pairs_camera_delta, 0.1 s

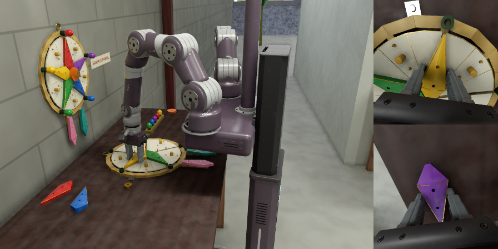R 197 -56 1801, 2 93 37, -97 -8 25, 47. L -216 142 1293, 2 92 38, -88 -17 45, 46. Base. Camera 642, -2 -93 -37

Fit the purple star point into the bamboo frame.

R: position x=+0 y=+0 z=+0 rotation rx=+0.0 ry=+0.0 rz=+0.1 grip=-5 | L: position x=+0 y=+1 z=+0 rotation rx=+0.0 ry=+0.0 rz=+0.1 grip=+12 | base forward=+0 left=+0 turn_left=+0.0
